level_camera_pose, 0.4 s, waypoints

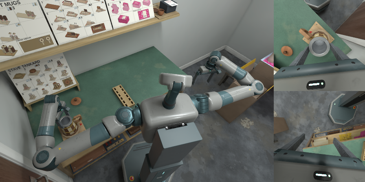R 579 930 860, 0 100 0, -97 0 -24, 128. L -468 1064 548, 1 100 0, -10 0 -99, 94. Base. Camera 1226, 4 78 62, 100 -6 0
R645732465500600500403500476128 L383766387501600500490500401094 B500500500

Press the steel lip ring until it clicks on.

R645733465 L383765387501600500490500401084
